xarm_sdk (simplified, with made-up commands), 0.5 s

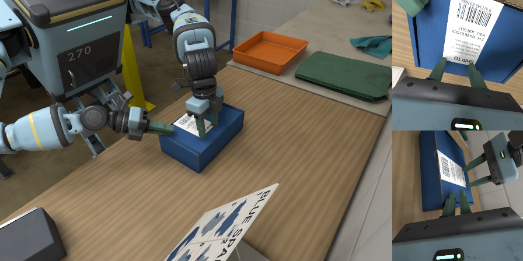R 586 -65 95, 64 69 -35, 45 4 89, 11. L 671 17 93, 10 1 -99, -7 100 0, 52. Base. Camera 1024 -414 595, -50 54 -68, 75 66 -4
right.set_servo_cartesian([585.6, -65.4, 95.3, 111.3, -16.5, 130.9])
right.set_gripper_position(86)
left.set_servo_cartesian([670.8, 17.2, 93.1, 179.8, 5.7, -176.1])
left.set_gripper_position(400)
base.move(0.0, 0.0, 0.0)

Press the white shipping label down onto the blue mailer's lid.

right.set_servo_cartesian([585.6, -65.4, 83.9, 112.8, -16.9, 130.4])
right.set_gripper_position(102)
left.set_servo_cartesian([612.5, 11.3, 88.4, 179.7, 5.8, -176.1])
left.set_gripper_position(402)
